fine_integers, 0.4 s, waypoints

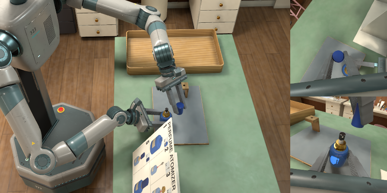R 705 -9 46, 67 58 -47, 66 -75 0, 55. L 760 -13 155, 43 -26 -87, -52 -85 0, 33. Base. Camera 946 -913 1342, -23 59 -77, 93 37 1
70500,-922,4602,-22676,-8480,-13617,5487,75950,-1329,15467,28005,-7847,7517,3308,0,0,0

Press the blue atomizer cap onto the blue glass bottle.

70527,-934,4503,-22694,-8456,-13591,4493,70380,-1240,15527,27094,-9519,7249,2337,-1,0,2
